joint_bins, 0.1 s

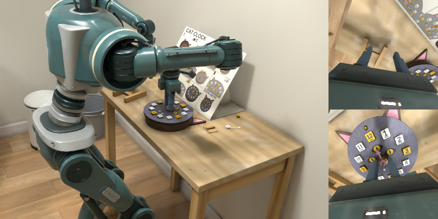R joints 93 22 -110 117 -96 72 -71, 335 -42 847, 0 -1 -100, -22 -98 1, 28. L joints 103 55 -117 124 -92 73 -88, 367 214 878, -1 0 -100, 42 -91 0, 60. Torso joints 365. Base. Camera -382 -1105 1519, 48 74 -47, 85 -53 4

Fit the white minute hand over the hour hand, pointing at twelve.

129 129 129 128 129 129 127 65 128 128 128 128 128 128 128 139 128 128 128 128
